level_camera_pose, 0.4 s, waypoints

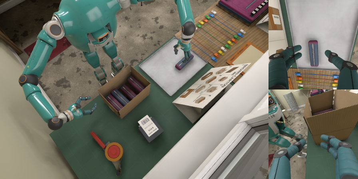R -283 941 304, 59 50 64, 64 19 -74, 40, tips 0 -29 145, 12 28 147, -12 28 146. L 291 939 623, 4 100 -9, -59 10 80, 64, tips 0 41 145, 12 -40 146, -12 -40 146. Base. Camera 1096, -2 93 38, 100 2 0
R429735326559550564564519426040t500500500i500500500m500500500 L573735406504600491441510580064t500500500i500500500m500500500 B500500500

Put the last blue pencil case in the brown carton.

Ri500500499m500501500 L591747419501600500430501572064
